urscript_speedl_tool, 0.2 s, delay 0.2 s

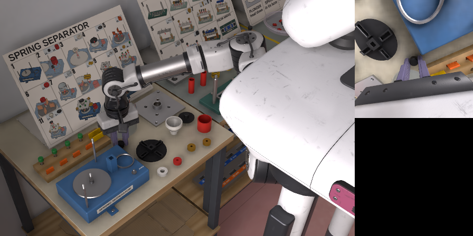R -165 971 975, 0 100 -1, -87 -1 -50, 21. Base. Camera 989, 0 67 75, 100 0 0

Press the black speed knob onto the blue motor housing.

speedl(in_tool([0.108, 0.019, -0.168, 0.00, 0.00, 0.00]), a=5)
rq_move(254)
set_base([0.000, 0.000, 0.00])
